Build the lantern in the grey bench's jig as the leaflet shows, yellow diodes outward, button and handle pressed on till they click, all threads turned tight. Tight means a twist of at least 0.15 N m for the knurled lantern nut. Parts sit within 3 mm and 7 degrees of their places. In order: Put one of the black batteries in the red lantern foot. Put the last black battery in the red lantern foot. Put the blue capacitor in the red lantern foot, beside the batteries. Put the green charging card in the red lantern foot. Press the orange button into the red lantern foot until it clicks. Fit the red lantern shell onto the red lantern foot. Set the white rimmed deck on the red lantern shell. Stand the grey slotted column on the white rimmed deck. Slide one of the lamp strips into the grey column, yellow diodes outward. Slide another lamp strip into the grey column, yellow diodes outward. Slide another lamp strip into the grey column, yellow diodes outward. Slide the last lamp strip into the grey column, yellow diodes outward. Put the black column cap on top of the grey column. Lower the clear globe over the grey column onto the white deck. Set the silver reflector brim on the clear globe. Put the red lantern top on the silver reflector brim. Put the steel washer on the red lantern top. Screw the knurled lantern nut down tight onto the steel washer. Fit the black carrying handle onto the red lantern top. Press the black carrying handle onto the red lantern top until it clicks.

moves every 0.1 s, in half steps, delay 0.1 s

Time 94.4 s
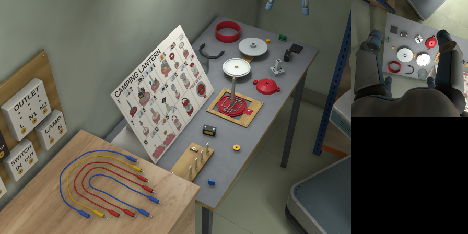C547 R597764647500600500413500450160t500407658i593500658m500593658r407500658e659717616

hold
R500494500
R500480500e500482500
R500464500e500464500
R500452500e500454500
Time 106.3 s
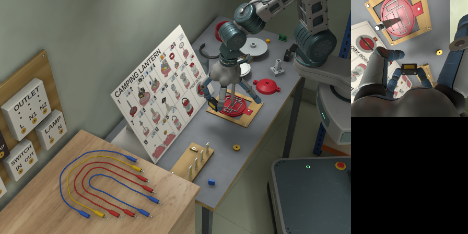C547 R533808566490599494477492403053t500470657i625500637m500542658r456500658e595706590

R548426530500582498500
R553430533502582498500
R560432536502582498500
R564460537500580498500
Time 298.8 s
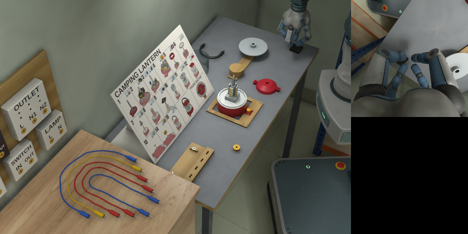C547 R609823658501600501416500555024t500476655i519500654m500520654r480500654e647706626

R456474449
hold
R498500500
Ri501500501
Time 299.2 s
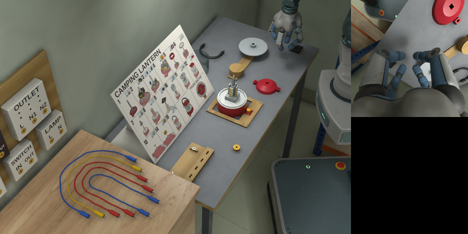C547 R599817648501600501416500554033t500474657i526500657m500525657r475500657e648705622

Rm500501501
hold
hold
hold
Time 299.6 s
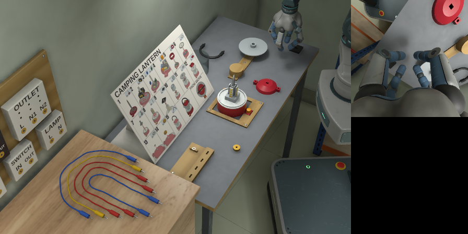C547 R599817648501600501416500554034t500474657i527500658m500527658r474500657e647705622

hold
hold
R512508512t500491501i508500500m500508500r491500501
R528518527t500488501i511500500m500511500r488500501
R546530550t500489500
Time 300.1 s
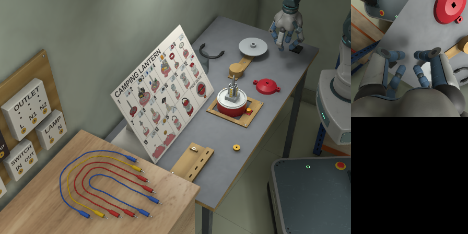C547 R601818649501600501416500554042t500469658i530500658m500530658r470500657e648705622

R559540566i506500500r494500500
R564542571
R562540568
R546528550
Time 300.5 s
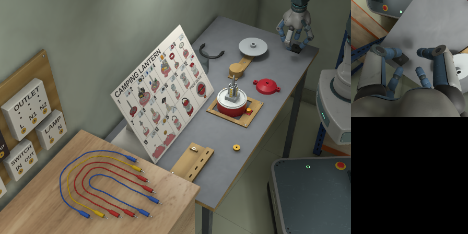C547 R613826663501600500416501554058t500461657i538500658m500538658r462500658e647706628

R528518531500502500500
R513508514
hold
hold
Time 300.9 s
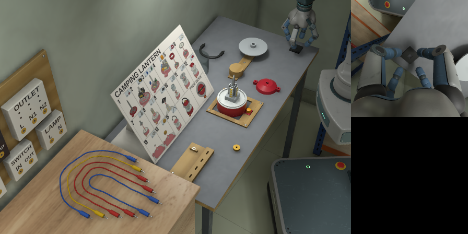C547 R618829668500600500416501554058t500461657i538500658m500538658r462500658e648708634

hold
hold
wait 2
R498520500
R496540499
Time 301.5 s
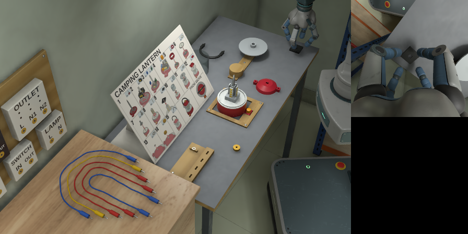C547 R618829668501600500416501554058t500461657i538500658m500538658r462500658e648708634

R496544499
R498532500502500500500
R500518500
hold
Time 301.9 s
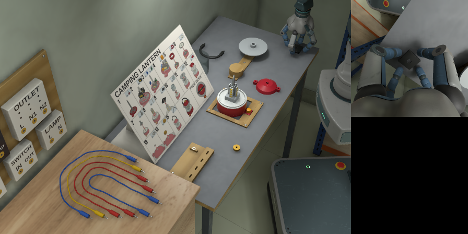C547 R618837668501600500416501554058t500461657i538500658m500538658r462500658e643711639

Rm500501500
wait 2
R500502500t500501500
R500500500
Ri501500500m500502500
Ri501500501m500501500
Rt500499500
hold
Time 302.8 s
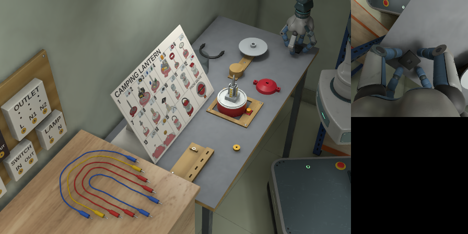C547 R618837668501600500416500554058t500462657i538500658m500539657r462500658e643711639

hold
Rt500505500i495500500m500495500r505500500
Rt500505500
Ri494500500r505500500
Rt500505500i494500500m500495500r505500500
Ri495500500m500495500r505500500
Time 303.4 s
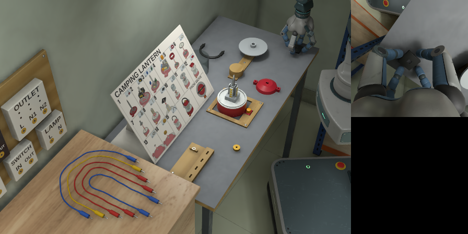C547 R617837668501600500416500554050t500466657i535500658m500535657r466500658e643711639

Rt500501500i498500500m500499500r501500500
Rt500503499i493500498m500494498r506500498
Rt500506498i488500496m500490497r511500496
Rt500508497i486500495m500487496r513500495
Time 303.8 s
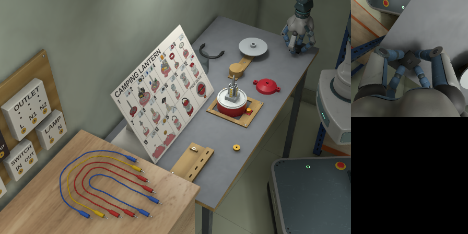C547 R617837668501600500416500554043t500469657i531500658m500531657r470500657e643711639

Rm500490496
hold
Rt500504499i491500497m500493498r508500497
Rt500502499i493500497m500496498r506500498
Rm500496499
hold
R500500500
R500496500
R500492500
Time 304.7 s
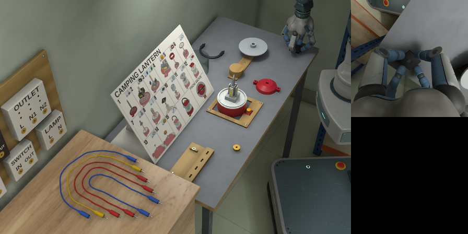C547 R618837668501600501416500554039t500471656i529500657m500529657r472500657e643711638

R500490500t500503500i493500498m500495498
R500488500t500502500
R500484500t500502500i497500499m500496499r504500499
R500482500t500497502i507500503m500505503r494500503
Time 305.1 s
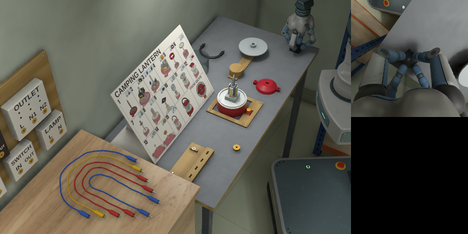C547 R618835668501600500416500554032t500474656i522500655m500524655r477500655e644710637

R500488498m500506503r493500503
Rm500506502
hold
hold
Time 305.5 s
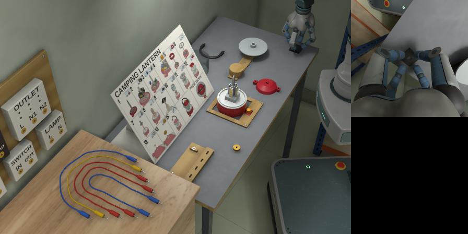C547 R618833668501600501416500554039t500471658i529500658m500529657r471500658e645709635

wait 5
Rt500496500i504500500m500504500r495500500
Rt500493500i507500500m500507500r493500500
Rm500506500
hold
hold
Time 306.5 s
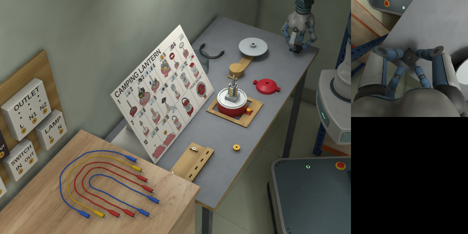C547 R618833668501600501416500554051t500465658i535500658m500535657r466500658e645709635

hold
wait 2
R500508500
R500518502498500502500
R502520502
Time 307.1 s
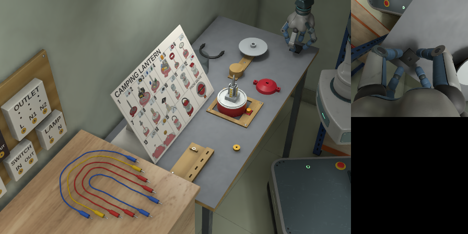C547 R617834668501600500416500554053t500464658i536500658m500536657r464500658e645709636

R502516502
R500512498
R500510498
R500506500
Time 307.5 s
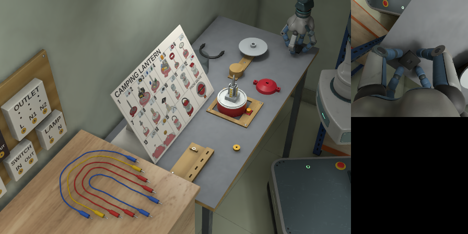C547 R618837668500600500416500554053t500464658i536500658m500536657r464500658e643711639

hold
Rr499500500
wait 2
Rt500512500i488500500m500488500r511500500
Rt500505499i493500498m500494498r506500498
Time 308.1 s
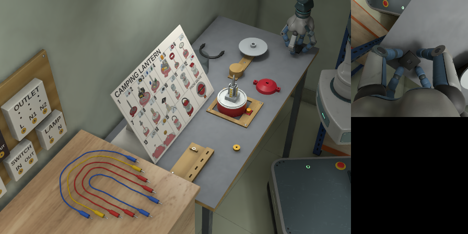C547 R618837668500600500416500554053t500464658i536500658m500536657r464500657e643711639

Rt500510496i486500495m500486495r514500495
Rt500513495i481500492m500481492r519500492
Ri483500493m500483493
Rt500511496m500484494r517500494
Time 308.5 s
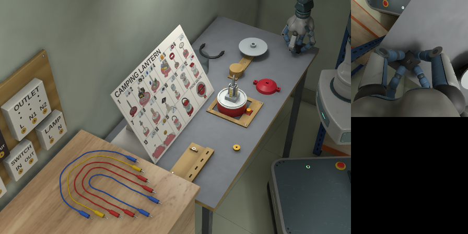C547 R618837668500600500416500554038t500471656i528500656m500528656r471500656e643711639

hold
Rt500506498i490500497m500491497r510500497
Rt500503500i495500499m500496500r505500499
hold
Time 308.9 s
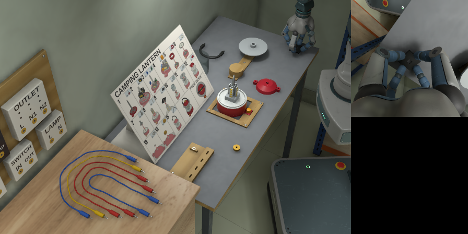C547 R618837668500600500416500554037t500471657i528500656m500527656r472500657e643711639

R500502500
R500500500
R500498500
R500494500
R500490500m500496498
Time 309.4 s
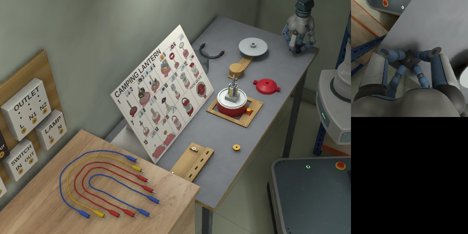C547 R618836668500600500416500554035t500473657i526500656m500526657r473500656e644711638

R500488500t500504499i495500499m500495498r505500499
R500484500t500504499i495500499m500495499r505500499
R500484500t500504498i494500498m500494498r506500498
R500490500t500498501i503500502m500503502r497500502
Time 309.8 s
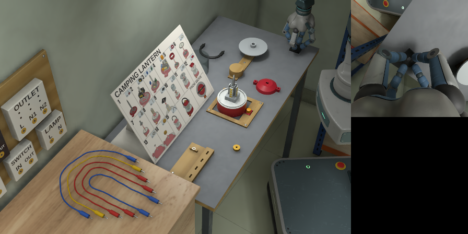C547 R618833668500600500416500554024t500477656i520500655m500521655r479500655e645710637

Rt500502499i497500499m500497499r503500499
Rt500497502i503500502m500503502r497500502
Rt500503499i495500498m500495498r506500498
Rt500507497i489500495m500489495r511500495
Rt500498501i503500502m500503502r497500502
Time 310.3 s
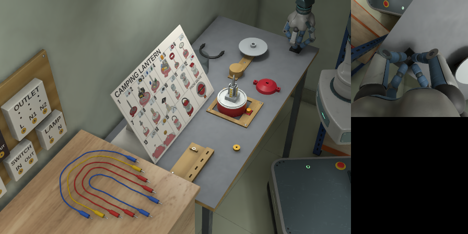C547 R618833668500600500416500554024t500477656i520500655m500520655r480500655e646709636

Rt500500501i500500501m500500501r500500501
Rt500494504i510500505m500510505r490500505
Rt500498502
Rt500498501r494500502
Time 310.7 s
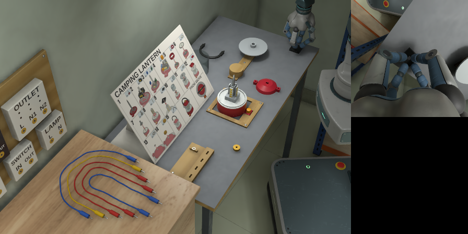C547 R618833668500600500416500554022t500478656i518500655m500519655r482500656e646709636

hold
Rt500495502i508500503m500506502r492500502
Rt500477506i530500506m500523506r477500506
Rt500457506i560500503m500543506r432500500
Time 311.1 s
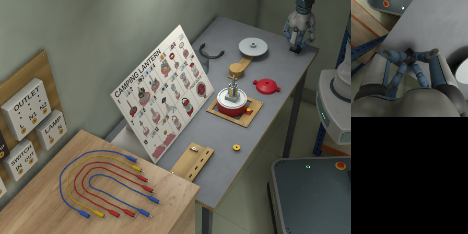C547 R618833668500600500416500554030t500475658i524500658m500524658r475500658e646709636

Rt500448501i580500488m500553502r411500483
Rt500458496i573500477m500545496r430500481
Rt500471494m500534493r457500478
Rt500484495i523500485r482500487
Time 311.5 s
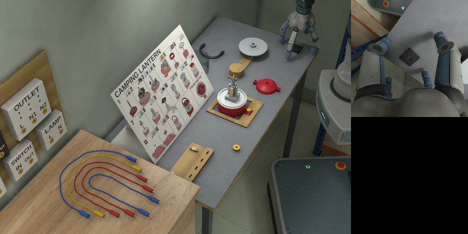C547 R618833668500600500416500554133t500422662i599500655m500574663r396500653e646709636

Ri510500492r490500492
Rt500498499i505500495m500502499r495500495
R500502500498500500500t500511500m500489500
R500504500494500503500t500512500m500489500
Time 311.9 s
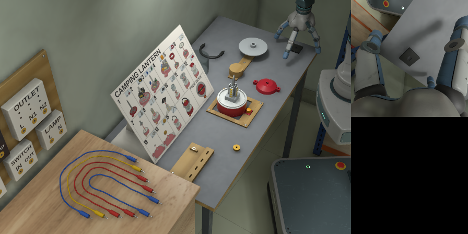C547 R618833668500600500416500554160t500407658i623500640m500593658r378500640e646709636

R500506500491500506500t500511499m500490499
R500508498491500508500t500510499m500491499
R500506498493500505500t500511500m500490500
Rt500512500m500489500
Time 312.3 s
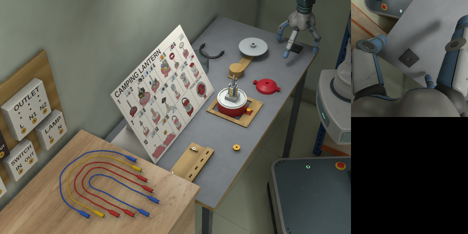C547 R617834668496600495416500554140t500421657i624500638m500580658r376500639e646710638

Rt500512500m500488500
Rt500512500m500489500
Rt500512500m500489500
Rt500512500m500489500
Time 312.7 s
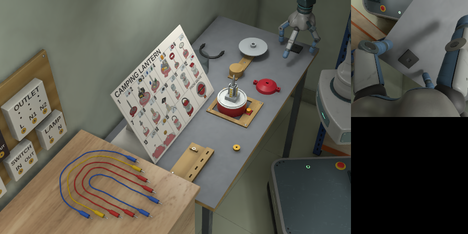C547 R617834668495600493416500554112t500436657i624500638m500567658r376500639e646711639

Rt500512500m500489500
Rt500512497m500488500
Rt500512488m500488500
Rt500511481m500488492
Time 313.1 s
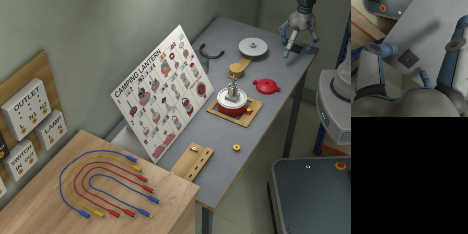C547 R617834668495600493416500555084t500451657i624500638m500554658r376500639e647711639

Rt500507484m500487482
Rt500504488m500488475
Rt500504490m500495488
Rm500496488
